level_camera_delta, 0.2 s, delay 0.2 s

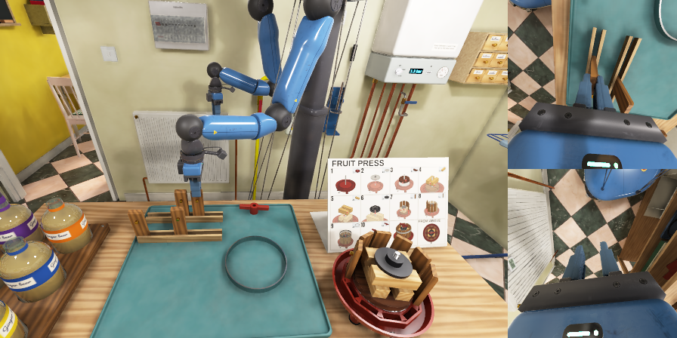R -181 433 1226, 0 100 0, 41 0 -91, 30. L -166 482 620, 0 100 1, 9 1 -100, 11. Base. Camera 617, 2 53 85, 100 -5 0

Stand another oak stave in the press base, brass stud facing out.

L506459495500500500489 B500500500
